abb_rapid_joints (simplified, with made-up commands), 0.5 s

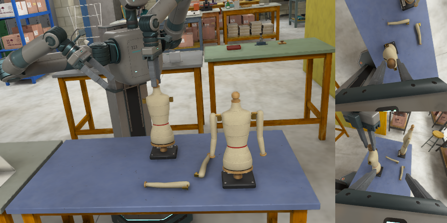R joints 83 96 -57 123 -61 72 -19, 453 -408 430, 43 51 -74, 77 -64 0, 108. L joints 135 -12 -117 90 -39 63 111, 463 -181 366, 0 0 -100, 56 -83 0, 41. Torso joints 676. Base. Camera 1615 -989 759, -75 56 -36, 62 77 -10
T_ROB_R: MoveAbsJ [83.4,95.7,-56.7,123.2,-60.6,71.8,-19.0], v10, fine, tool0;
T_ROB_R: g_MoveTo 107.9;
T_ROB_L: MoveAbsJ [135.1,-11.7,-116.9,90.0,-39.1,63.1,111.2], v10, fine, tool0;
T_ROB_L: g_MoveTo 40.6;
Set_torso [676.2];
Set_base [0.0,0.0,0.0];

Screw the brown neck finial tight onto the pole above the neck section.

T_ROB_L: MoveAbsJ [130.1,-9.7,-111.1,89.7,-46.8,67.9,86.0], v50, fine, tool0;
T_ROB_L: g_MoveTo 0.0;
Set_base [0.2,0.2,0.0];
